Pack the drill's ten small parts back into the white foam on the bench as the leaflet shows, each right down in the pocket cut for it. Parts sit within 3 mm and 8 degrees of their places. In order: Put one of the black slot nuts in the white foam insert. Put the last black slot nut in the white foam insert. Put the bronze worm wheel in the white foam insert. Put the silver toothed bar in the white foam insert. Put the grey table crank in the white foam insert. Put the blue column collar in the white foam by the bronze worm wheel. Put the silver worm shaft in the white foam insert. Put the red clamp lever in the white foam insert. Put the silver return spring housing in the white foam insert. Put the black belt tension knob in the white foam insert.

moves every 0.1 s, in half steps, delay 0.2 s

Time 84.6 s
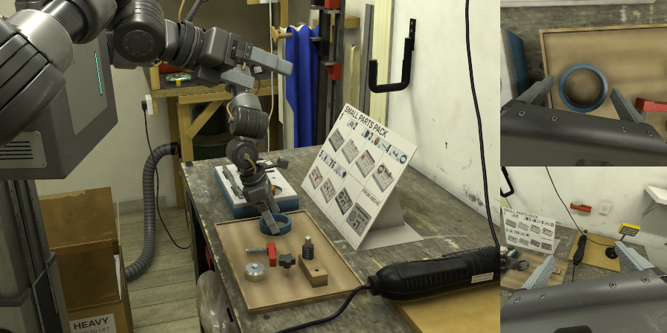C522 R505550461584543533549466420110e435530380 L510675571538592498494500400106e484576626

hold
L498500501500500500460
L498500501500500500460
L500500500500500500460
L500500500500500500460
L500500500500500500490
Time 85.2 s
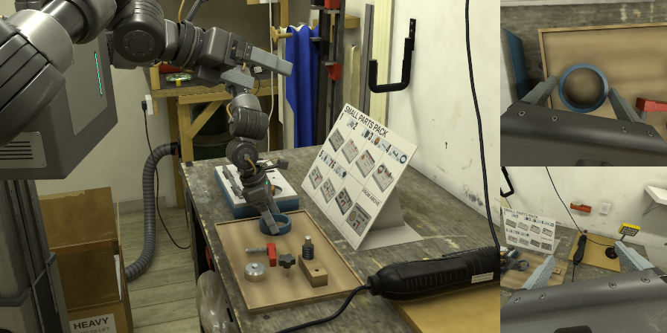C522 R505550461584543533549466420110e435530380 L510675571538592498494500400091e484576626

L500500500500500500490
L500500500500500500490
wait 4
L500484500
L499466503e505472504
L501438512499498498500e504452517
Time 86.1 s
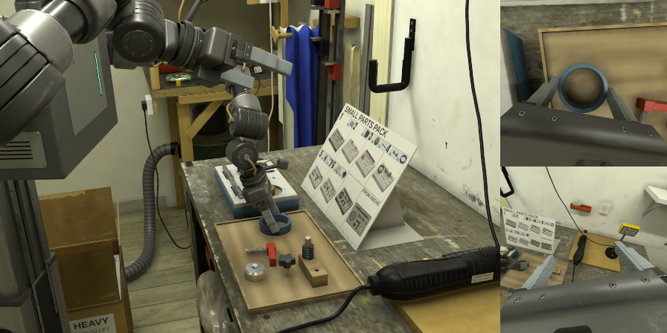C522 R505550461584543533549466420110e435530380 L510675571538592498494500400087e484576626

L495422525497496499500e497442531
L493430541497494499500e486452548
L493454558497494499500e474466561
L494480577497492499500e461480574
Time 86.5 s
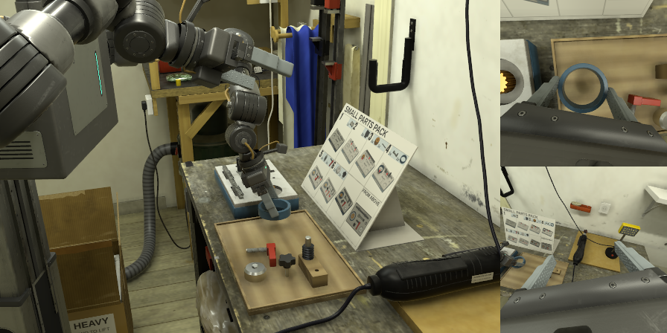C522 R505550461584543533549466420110e435530380 L509663575538592497496499400087e484568629

L492492589497490499500e451486581
L491498598496486501500
L489500599496486501500
L491498590497488499500
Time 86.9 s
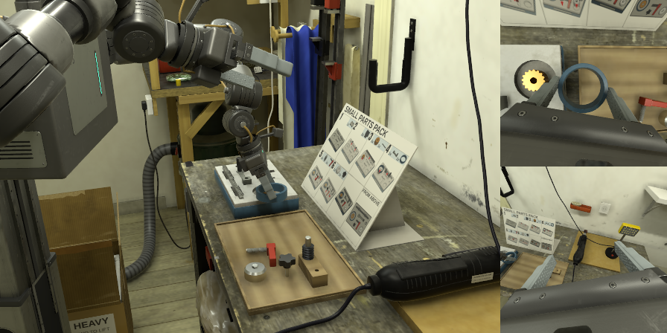C522 R505550461584543533549466420110e435530380 L508659590539592498502497400087e477563644

L490498579497492499500
L494502559496494498500
L496510544496496498500
L498518526
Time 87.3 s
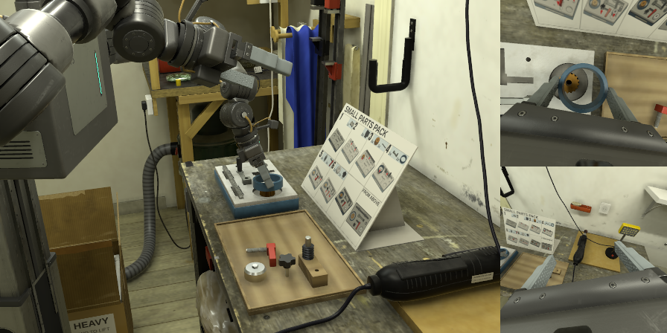C522 R505550461584543533549466420110e435530380 L506659608539592498509494401087e463563659

L499522513
L501516504500498500500
L500508500
hold
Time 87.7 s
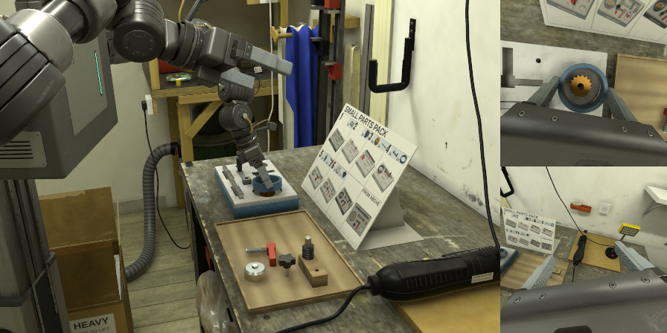C522 R505550461584543533549466420110e435530380 L506663613539592498511493401087e457565664

hold
hold
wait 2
L499500498497500502500
L497502499
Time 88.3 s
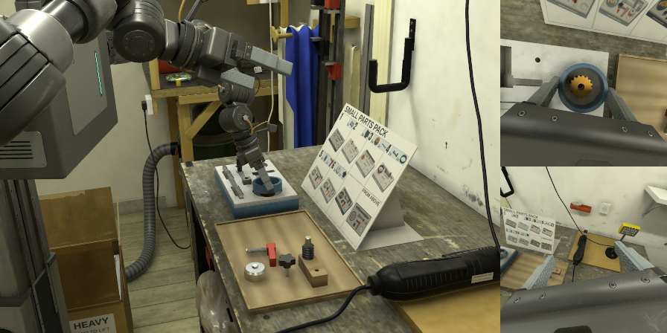C522 R505550461584543533549466420110e435530380 L506664613539592498511493401087e458566664

L498504501498502504500
L498504501
L499504503500500500500
L497504507
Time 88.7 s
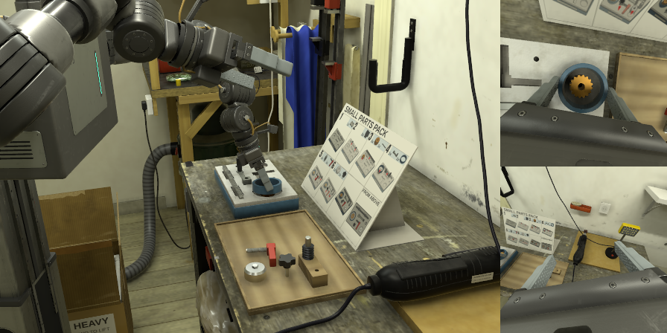C522 R505550461584543533549466420110e435530380 L506665613537593496511492401087e457566664

L499506506503500501500
L498506501506500501500e514498488
L498506497507500500500e520496484
L499506496509500499500e522502478
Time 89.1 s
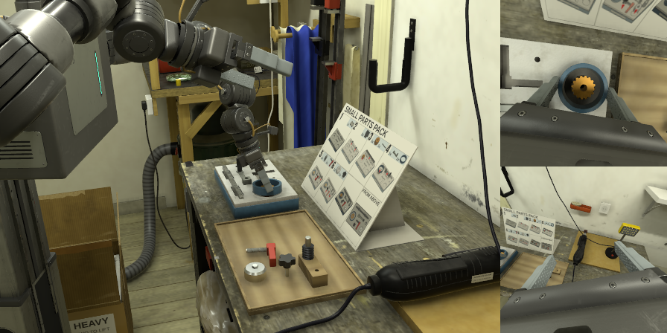C522 R505550461584543533549466420110e435530380 L506666614537593497511493401087e457566664

L501508497509500499500
L499508498507500500500
hold
L497502499501500502500
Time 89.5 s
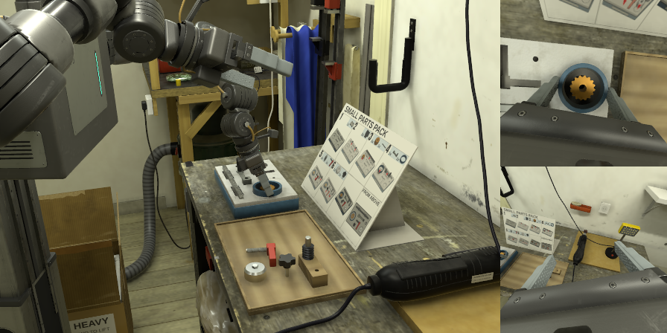C522 R505550461584543533549466420110e435529380 L506668613537593503511498401087e461567660

hold
hold
hold
L500498500500500500500
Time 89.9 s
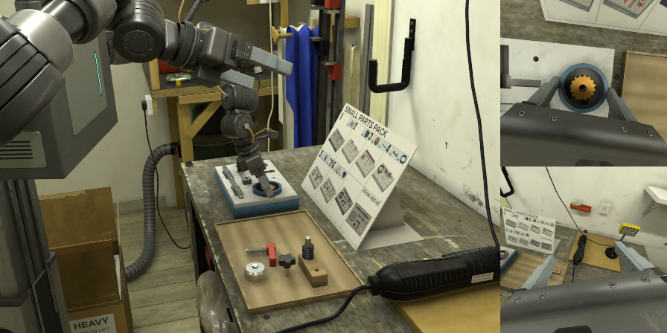C522 R505550461584543533549466420110e435529380 L506668613537593504511500401087e463567659

hold
hold
L500498500
L500500500500500500514
L500500500500500500510
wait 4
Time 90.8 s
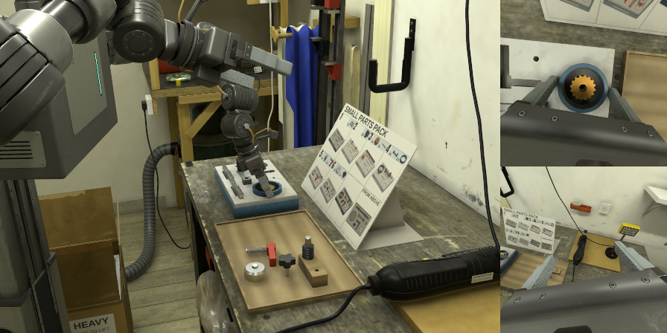C522 R505550461584543533549466420110e435529380 L506668613537593504511500401097e463567659

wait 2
L500484500498500501500
L499466498
L501438494
L503422483500502500500
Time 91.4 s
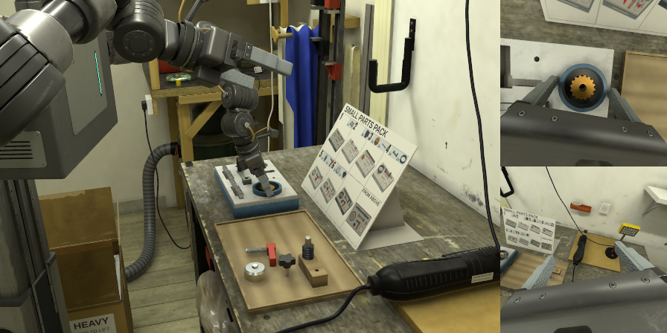C522 R505550461584543533549466420110e435530380 L506666613537593504511500401097e462566659

L508428468502504499500
L511450452502508499460
L516476431502510499460e551484451
L521492416500512500460e560488436
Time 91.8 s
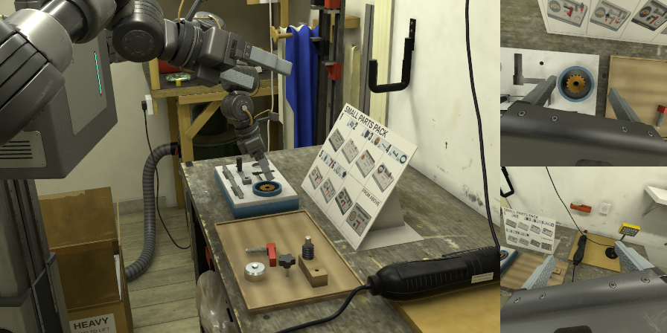C522 R505550461584543533548466420110e435530380 L507652607538593503508500400095e465558658

L524498402500516500466e563498424
L525498394497518499500e556502422
L524500388497520499500
L525498387496520498500
